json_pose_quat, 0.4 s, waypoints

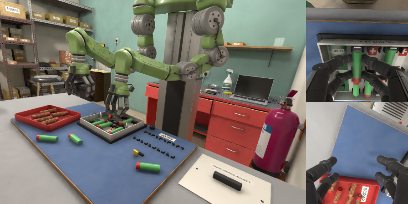R 476 -240 106, 0 0 -100, -41 91 0, 77, tips 18 -46 146, 18 46 147, -18 46 147, -18 -46 147. L 438 -22 46, 19 0 -98, 1 100 0, 13, tips 19 14 146, 18 -15 146, -18 -14 145, -18 15 145. Base. Camera 878 488 314, -78 -55 -28, -59 80 9
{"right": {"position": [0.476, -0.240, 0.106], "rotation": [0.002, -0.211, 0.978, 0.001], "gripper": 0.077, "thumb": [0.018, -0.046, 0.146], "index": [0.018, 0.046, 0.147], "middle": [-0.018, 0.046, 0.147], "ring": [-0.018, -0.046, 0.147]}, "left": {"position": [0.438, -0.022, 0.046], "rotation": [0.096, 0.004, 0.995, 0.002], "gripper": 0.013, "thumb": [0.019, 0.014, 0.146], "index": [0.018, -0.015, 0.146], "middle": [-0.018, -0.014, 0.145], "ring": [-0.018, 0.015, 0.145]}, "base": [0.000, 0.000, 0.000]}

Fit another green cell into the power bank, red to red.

{"right": {"gripper": 0.076}, "left": {"position": [0.435, -0.023, 0.046], "gripper": 0.000, "thumb": [0.019, 0.015, 0.146], "index": [0.018, -0.014, 0.146], "middle": [-0.018, -0.013, 0.145], "ring": [-0.018, 0.014, 0.145]}}
